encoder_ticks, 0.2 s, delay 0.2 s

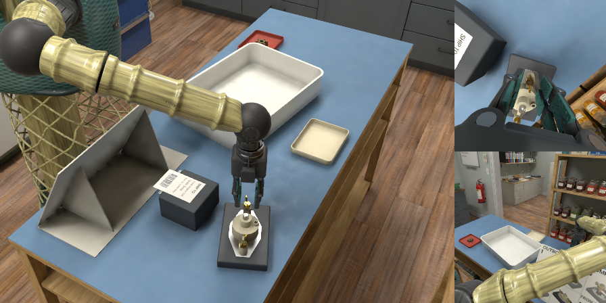R joints 138 60 22 85 -65 -69 -86, 731 -649 98, 0 0 -100, 100 4 0, 34. Torso joints 580. Base. Camera 799 -1484 989, -11 74 -67, 99 14 0
3618,2734,2293,3016,1311,1259,1070,34,580,0,0,2048

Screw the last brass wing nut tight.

3604,2740,2307,3014,1304,1257,901,34,580,0,0,2048
